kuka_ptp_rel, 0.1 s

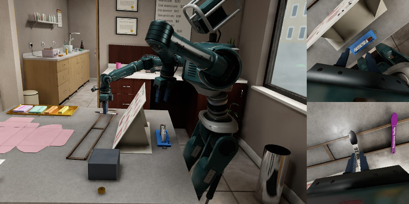R joints 80 25 -103 54 -87 71 -143, 592 -226 70, 0 -1 -100, -14 -99 1, 12. L joints 115 23 -109 139 -90 63 -117, 267 35 234, 11 -14 -98, -78 -63 0, 48. Torso joints 455. Base. Camera 375 1177 547, -6 -96 -28, -100 4 5

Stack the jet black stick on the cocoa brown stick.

R: PTP_REL {A1 2.55, A2 2.49, A3 -0.18, A4 7.23, A5 -0.66, A6 1.22, A7 7.19}
R: GRIP(0.0)
L: PTP_REL {A1 2.66, A2 2.28, A3 1.52, A4 -2.70, A5 7.21, A6 3.50, A7 3.00}
SET_torso({t1 1.9})
